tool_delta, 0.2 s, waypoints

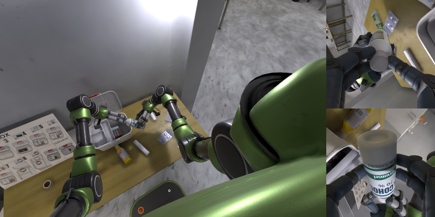R -148 763 392, -56 32 -76, 45 -66 -61, 36, tips 0 -27 145, 12 26 147, -12 26 147. L -220 720 389, 82 58 -3, -53 76 37, 15, tips 0 16 144, 12 -15 146, -12 -16 146. Base. Camera 946, 0 84 54, 100 0 0

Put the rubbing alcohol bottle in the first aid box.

R501500500500500500501t500498500i500502500m500502500 L500500499500500500486t500477489i500518492m500520492 B500500500
